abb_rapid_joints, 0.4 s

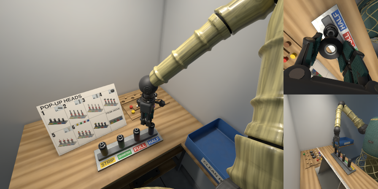R joints 147 33 18 133 -66 -42 13, 540 -234 170, 0 0 -100, -72 70 0, 49. Torso joints 653. Base. Camera 129 -33 713, 72 -30 -63, -38 -93 0
MoveAbsJ [146.8,33.3,18.5,132.5,-66.5,-41.7,12.6], vmax, fine, tool0;
g_MoveTo 48.8;
Set_torso [652.8];
Set_base [0.0,0.0,0.0];

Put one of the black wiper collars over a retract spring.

MoveAbsJ [148.1,35.3,15.8,133.8,-68.6,-41.5,12.1], vmax, fine, tool0;
g_MoveTo 40.1;
Set_torso [651.6];
